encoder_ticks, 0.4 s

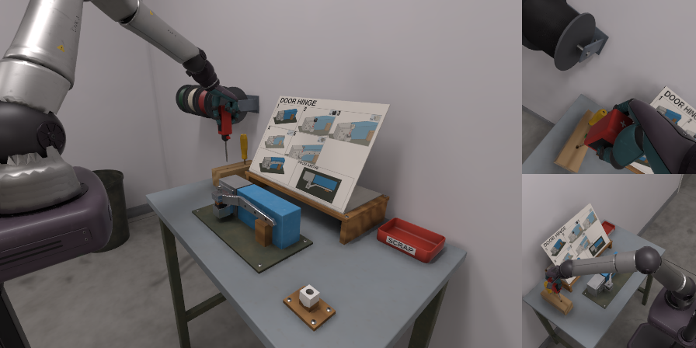R joints -48 37 -22 80 -10 33 42, 609 315 260, 0 5 -100, 100 -1 0, 36, tips 14 20 124, 24 71 126, 6 72 125, -10 43 56, -22 41 51. Torso joints 776. Base. Camera 116 -547 416, 57 74 -35, 79 -61 -1
1504,2470,1802,2955,1940,2420,2526,36,14,20,124,24,71,126,6,72,125,-10,43,56,-22,41,51,776,0,0,2048

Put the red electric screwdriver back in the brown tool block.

1504,2479,1800,2961,1940,2403,2531,21,16,50,115,22,57,122,6,56,120,-10,43,56,-21,41,51,776,0,0,2048
